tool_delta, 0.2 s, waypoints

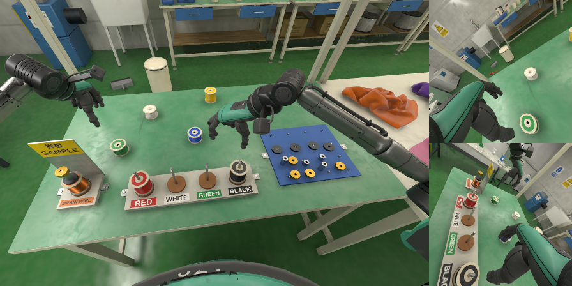R 42 405 342, -1 100 -1, -90 -1 43, 74, tips 15 2 125, 23 91 126, 7 91 125, -10 40 66, -22 39 60. L -361 392 437, 0 100 1, 30 1 -95, 75, tips 15 -2 124, 24 -91 126, 6 -92 125, -10 -40 66, -21 -39 60. Base. Head -8 49. Camera 569, 0 78 63, 100 -1 0

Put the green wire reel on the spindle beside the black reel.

R460456501501499495501t500500500m500500500r500500499l501499499 L504510534499500482501t500501500i500500500m500500500r500500500l500500500 B500500500 E499500
